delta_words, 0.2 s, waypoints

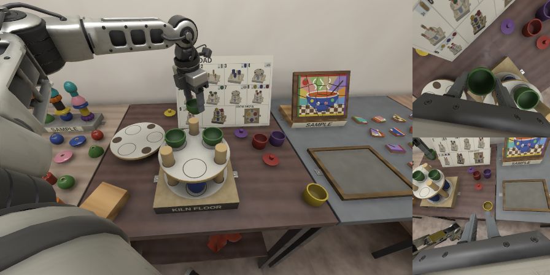R 330 197 135, -21 77 61, 95 1 32, 19. L -37 286 477, 10 99 8, 62 0 -79, 57. Base. Head 32 43. Camera 472, 0 68 74, 100 0 0

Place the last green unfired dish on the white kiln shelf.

R right 0 L right 1 up 37 near 29 tipaway 0 close 6 B500500500 E500499
